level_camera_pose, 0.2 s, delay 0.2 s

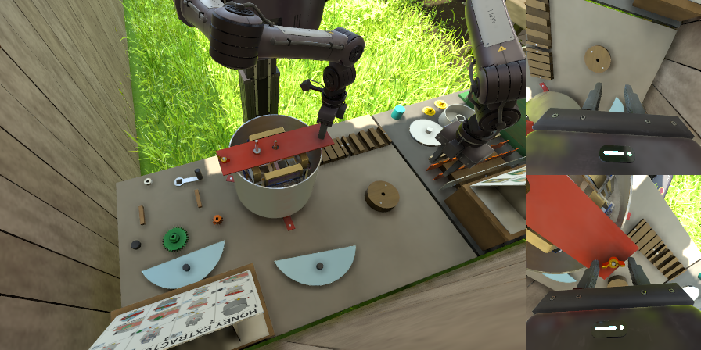R 194 660 587, 0 100 0, 40 0 91, 52. L 492 621 413, 0 100 0, 46 0 -89, 39. Base. Camera 945, -1 85 53, 100 1 0
R548665397500600500540500591052 L623655353500600500546500411039 B500500500

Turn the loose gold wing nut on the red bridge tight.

R555664399500600500541500591052
